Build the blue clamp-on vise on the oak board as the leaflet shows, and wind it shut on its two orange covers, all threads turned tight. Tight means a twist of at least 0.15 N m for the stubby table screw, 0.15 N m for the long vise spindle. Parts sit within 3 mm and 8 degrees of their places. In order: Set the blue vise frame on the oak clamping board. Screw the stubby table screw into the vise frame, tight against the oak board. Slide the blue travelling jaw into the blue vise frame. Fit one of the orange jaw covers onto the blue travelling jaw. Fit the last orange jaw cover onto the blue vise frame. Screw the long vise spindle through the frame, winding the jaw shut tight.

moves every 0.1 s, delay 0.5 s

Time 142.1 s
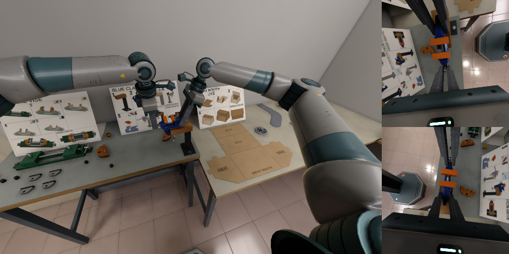C539 R487595373458589486469500595022e593548351 L459593364494598517531518407011e393524305

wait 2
L500499498
hold
L497499497501501496500
L492501497503502490500
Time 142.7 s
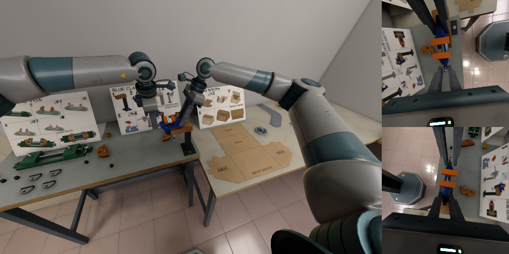C539 R487595372458590486469500595022e593548351 L459593365494598517532518407032e394524305

L485504495506504481500
L481506495510507473492
L484505498513513468500
L491503502516518466493
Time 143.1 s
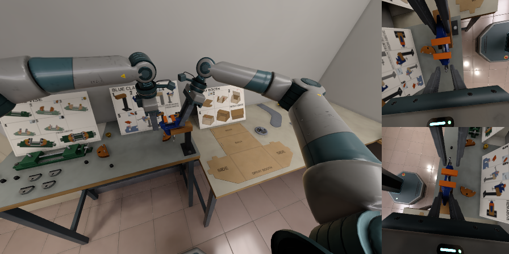C539 R487595372458590486469500595022e593548351 L460593365495598517532518407032e393525304

L498500506519522466500
L502499508521523467493
L502497510524522468500
L502496510526521468490
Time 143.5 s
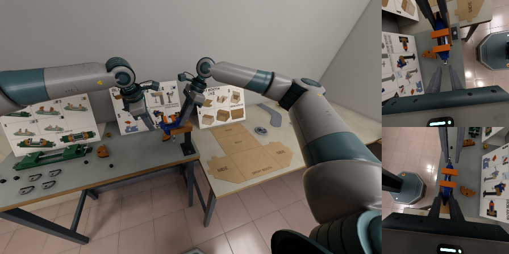C539 R487595372458590486469500595022e593548351 L455595364521594526530519406024e374536294

L500495509528519468500
L499495509529517468500
L498495508529514468500
L498494508529512469500
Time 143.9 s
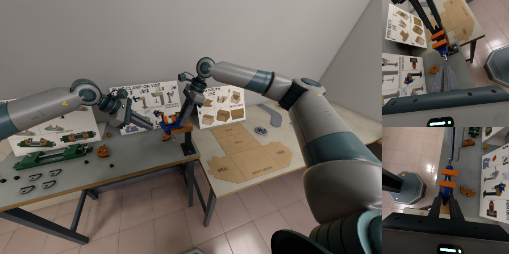C539 R487595372458590486469500595022e594548351 L455595366561572534515531406010e359558280

L500494506525509473500
L504493505520506479500
L512491504513503486500
L518490504
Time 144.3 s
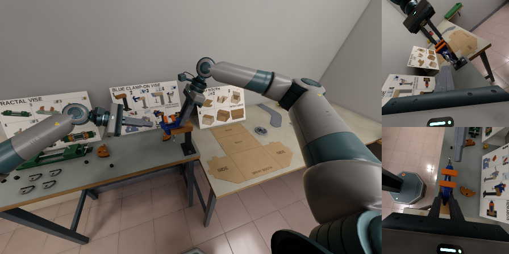C539 R487595373458590486469500595022e594548351 L455594370587534535511555417000e358585271

L519491503
L516491501
L512487496
L509481489e493489501
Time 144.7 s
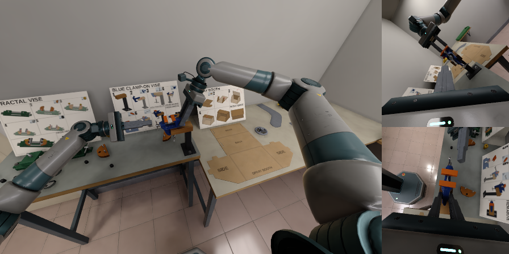C539 R487595372458590486469500595022e594548351 L455592372595503532521570432000e368606270

L509480478e487490493
L510484468
L511498463
L511511465
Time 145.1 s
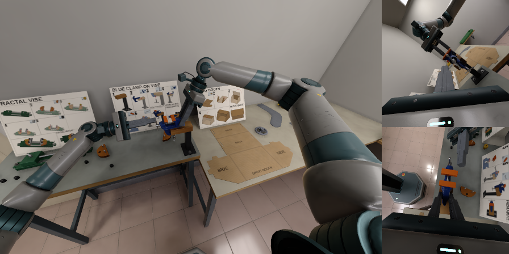C539 R487595372458590486469500595022e594548351 L460589373595499532523571433000e370608272

L509525474500501500500
L505534485
L500536501
L495533515
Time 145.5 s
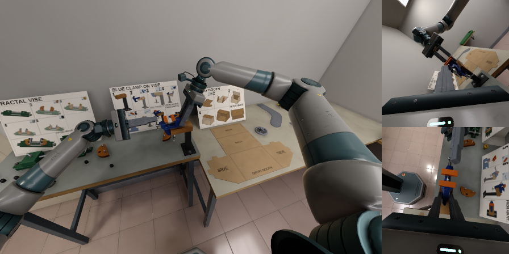C539 R487595372458590486468500595022e594548351 L464584365595500532523571433000e365605268

L491522526
R500499499 L489507534
L489491534
R499499499 L490480529
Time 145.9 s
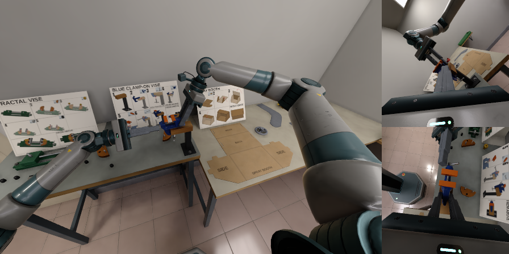C539 R487595373458590486469500595022e594548351 L466593359595499532523571433000e366611262

L495465515
R499499498 L499460500e491477509
L503464488e485481498
R499499498 L509473474
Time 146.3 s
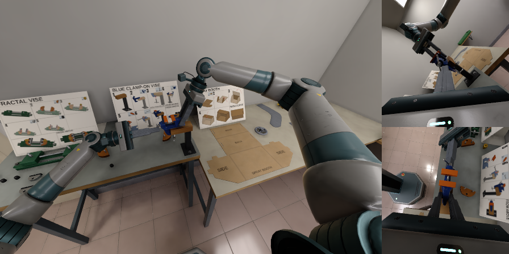C539 R487595373458590486469500595022e594548351 L462598369595499531522571433000e371613268

L511489465
R499499498 L512503462
L510517468
R499499498 L507529478
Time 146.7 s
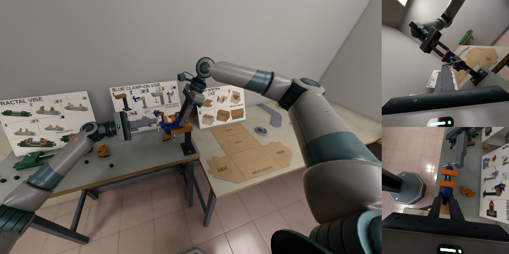C539 R487595372458590486469501595022e593548351 L461588371595500531522571433000e369606272

L502537494
R499499499 L497536510
L494529521
L489515532
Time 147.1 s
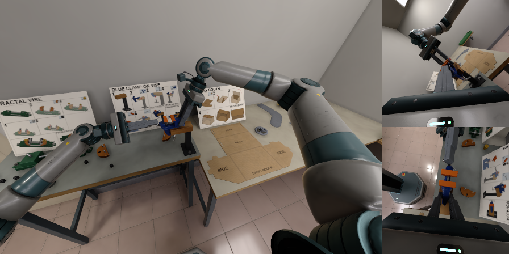C539 R487595372458590486468500595022e593548351 L465586361595500532523571433000e364606265

R499499498 L489496534
L489486532
L494469521
L497461507e493476514
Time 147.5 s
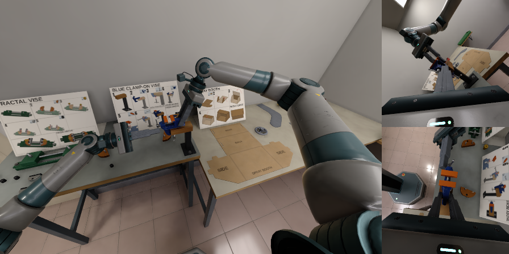C539 R486595372458590486469500595022e593548351 L465598362595499531523571433000e368613263

L502462492
R499499498 L507469478
L510483467
R499499498 L511497462
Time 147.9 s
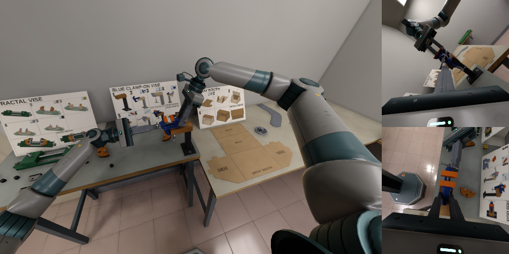C539 R486595372458590486469501595022e593548351 L462595372595499530522571433000e372610271

L510513466
R499498498 L509523473
L504535488
L499537503
